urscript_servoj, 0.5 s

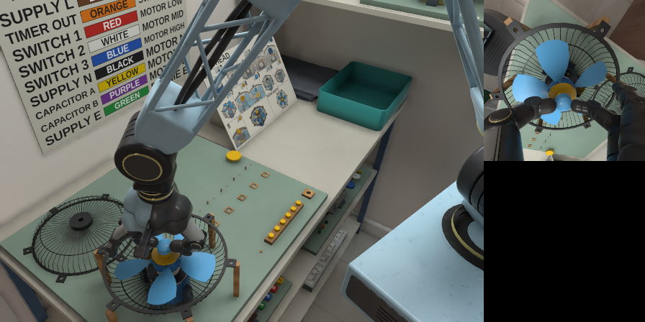R joints -65 29 -19 120 2 28 5, 462 406 166, 15 -4 -99, 74 67 9, 22, tips 0 -25 157, 30 95 176, 0 20 159, -30 95 176. Torso joints 596. Base. Camera -1 584 763, 61 -49 -63, -61 -79 2
servoj([-1.1345, 0.5049, -0.3273, 2.1026, 0.0281, 0.4839, 0.0928])
rq_move(218)
set_thumb([0.000, -0.025, 0.157])
set_index([0.030, 0.095, 0.176])
set_middle([0.000, 0.020, 0.159])
set_ring([-0.030, 0.095, 0.176])
set_torso([0.596])
set_base([0.000, 0.000, 0.0000])

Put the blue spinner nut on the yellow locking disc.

servoj([-1.3257, 0.6220, -0.5935, 1.9899, 0.2934, 0.7247, 0.8885])
rq_move(243)
set_thumb([0.000, -0.012, 0.149])
set_middle([0.000, 0.003, 0.151])
set_base([0.000, 0.000, 0.0001])
